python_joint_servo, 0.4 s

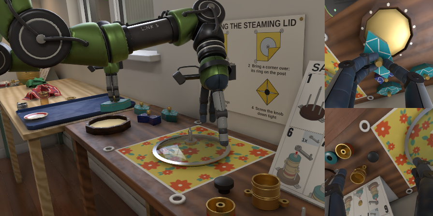R joints -7 24 74 -40 -107 -81, 598 -220 148, 0 0 -100, 18 98 0, 126, tips 0 -75 146, 12 74 147, -12 74 147. L joints 5 -7 110 -36 -91 -111, 428 314 127, -1 -3 -100, 19 98 -3, 6, tips 0 15 145, 12 -9 146, -12 -7 146. Torso joints 727. Base. Camera 348 -803 368, 22 94 -26, 97 -24 -7
right.servo_j([-0.130, 0.425, 1.285, -0.693, -1.876, -1.419])
right.gripper.move(0.126)
right.move_thumb(0.000, -0.075, 0.146)
right.move_index(0.012, 0.074, 0.147)
right.move_middle(-0.012, 0.074, 0.147)
left.servo_j([0.093, -0.119, 1.921, -0.633, -1.580, -1.936])
left.gripper.move(0.006)
left.move_thumb(0.000, 0.015, 0.145)
left.move_index(0.012, -0.009, 0.146)
left.move_middle(-0.012, -0.007, 0.146)
torso.move(0.727)
base.move(0.000, 0.000, 0.000)

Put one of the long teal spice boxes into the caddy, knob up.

right.servo_j([-0.130, 0.424, 1.282, -0.693, -1.874, -1.418])
left.servo_j([0.354, -0.170, 1.884, -0.557, -1.373, -2.093])
left.gripper.move(0.000)
left.move_thumb(0.000, 0.002, 0.140)
left.move_index(0.012, 0.003, 0.141)
left.move_middle(-0.012, 0.003, 0.141)
base.move(0.000, 0.000, -0.001)
